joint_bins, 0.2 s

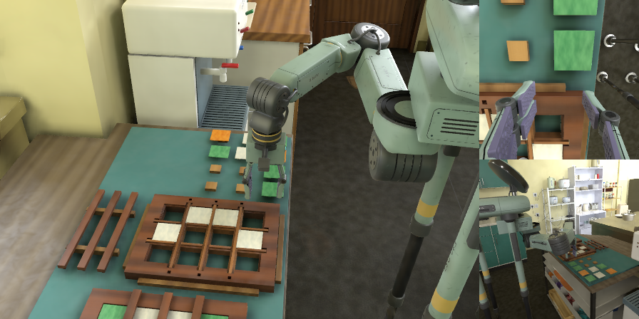R joints 84 100 -78 144 -74 89 -33, 500 -45 828, 0 1 -100, -100 -7 0, 60. Torso joints 583. Base. Camera 401 808 1557, 15 -79 -60, -98 -19 0

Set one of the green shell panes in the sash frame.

156 121 128 123 124 135 95 127 128 128 128 128
